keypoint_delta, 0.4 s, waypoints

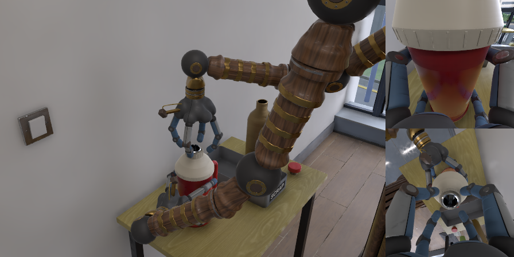R 2 671 1048, 0 100 -1, 33 1 94, 77, tips 0 -48 178, 48 -1 179, 0 49 179, -48 0 179. L -1 869 1046, 53 18 83, 67 -69 -28, 165, tips 0 93 180, 90 -5 180, 6 -91 180, -88 6 180. Base. Camera 981, 0 50 87, 100 1 0

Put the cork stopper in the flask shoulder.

R566488529493500508509499492t500501500i500500500m500500500r500500500 L499501499490508505511489497t504467501i449533492m468552493r549467492 B500500500
